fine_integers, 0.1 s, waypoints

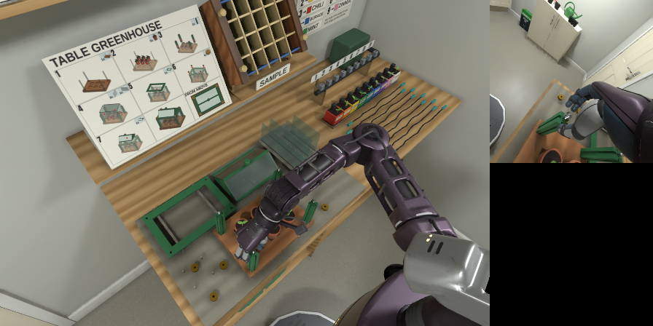R 368 45 165, -4 -1 -100, 7 100 -1, 32, tips 13 17 105, 20 61 106, 5 61 105, -9 34 53, -19 34 48. Base. Camera 173 251 926, 46 -40 -80, -64 -77 2
36779,4476,16535,-1111,-31031,177,3167,1264,1703,10478,2026,6122,10580,516,6138,10530,-851,3377,5310,-1867,3377,4827,0,0,0

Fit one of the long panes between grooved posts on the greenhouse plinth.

36738,4514,20036,-972,-31037,222,3190,1278,1687,10479,2026,6116,10582,513,6144,10527,-850,3373,5577,-1767,3367,4964,-6,2,-1
